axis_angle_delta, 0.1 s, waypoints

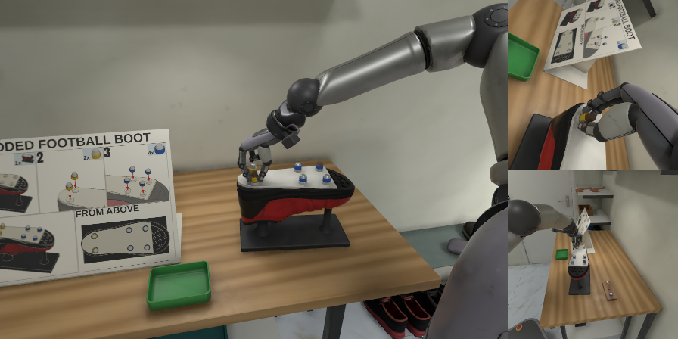R 524 -107 184, 0 -1 -100, 91 41 -1, 10, tips 13 28 104, 20 50 105, 6 51 105, -8 36 47. Base. Camera 101 304 510, 64 -61 -47, -70 -72 0

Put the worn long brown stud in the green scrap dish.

position: 0.0 -0.2 0.0; rotation: 0.00 0.00 1.00 38.7; gripper: 0.0; thumb: 0.0 0.9 -0.3; index: -0.1 -0.4 -0.2; middle: -0.1 -0.6 -0.3; ring: 0.0 -0.1 0.0
base: 0.0 0.0 0.0
